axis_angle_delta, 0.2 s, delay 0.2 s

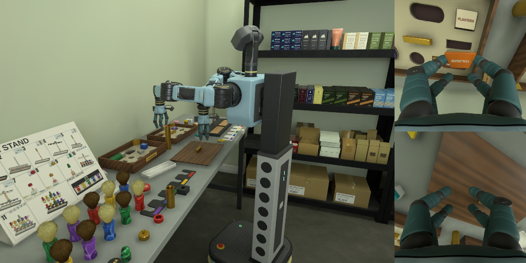R 293 84 72, 0 0 -100, -71 71 0, 29, tips 19 -23 131, 19 22 131, -19 22 131, -19 -22 131. L 593 128 97, -1 0 -100, -36 93 0, 39, tips 19 28 131, 19 -28 132, -19 -21 131, -19 22 130. Base. Camera -568 1219 553, 60 -75 -30, -78 -62 -1

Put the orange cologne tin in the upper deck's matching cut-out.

right position: 0.0 -0.1 0.0; gripper: 2.9; index: 0.0 0.0 0.0; middle: 0.0 0.0 0.0; ring: 0.0 0.0 0.0
left position: 0.0 0.0 0.0; gripper: 2.4; thumb: 0.0 -0.6 -0.1; index: 0.0 0.9 -0.2; middle: 0.0 0.2 -0.1; ring: 0.0 -0.2 -0.1
base: -2.9 -8.5 -5.8
